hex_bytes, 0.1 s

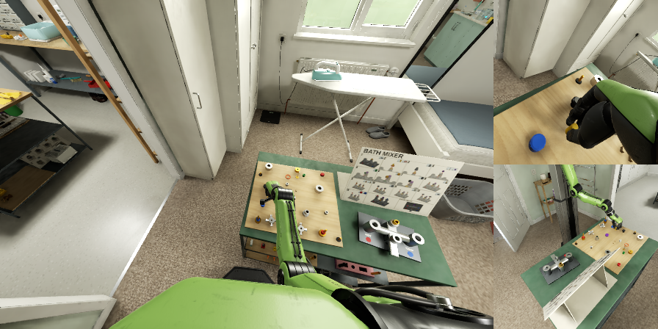R 119 791 395, 0 100 0, -10 0 99, 5, tips 15 36 124, 25 55 126, 6 56 125, -10 41 60. Base. Camera 834, 0 80 60, 100 0 0

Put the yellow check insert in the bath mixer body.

75C81974980180586FFFF800800800800800800800800800800800800800800800
